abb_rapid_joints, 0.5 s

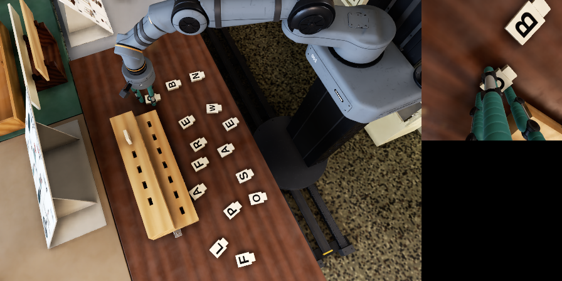R joints 31 -6 88 47 -14 52 61, 626 -279 15, 0 0 -100, -99 17 0, 42. Torso joints 881. Base. Camera 634 344 1013, -15 -34 -93, -92 39 1
MoveAbsJ [30.8,-6.1,88.1,47.5,-13.8,52.0,61.2], vmax, fine, tool0;
g_MoveTo 42.1;
Set_torso [880.8];
Set_base [0.0,0.0,0.0];

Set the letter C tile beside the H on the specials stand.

MoveAbsJ [40.6,-21.3,70.9,80.8,-3.9,19.9,73.5], vmax, fine, tool0;
g_MoveTo 36.2;
